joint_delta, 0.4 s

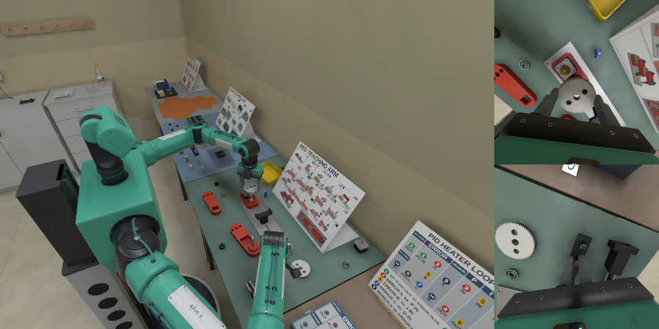R joints 79 69 -90 125 80 -83 -63, 450 -324 830, 0 0 -100, -87 -50 0, 9. L joints 82 29 -78 103 85 -99 117, 558 82 922, 0 0 -100, 69 -72 0, 71. Torso joints 558. Base. Camera 183 -775 1713, 32 75 -58, 91 -42 -4

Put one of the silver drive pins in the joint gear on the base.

R499500499500499500500491 L494501494501493508500491 B500500500
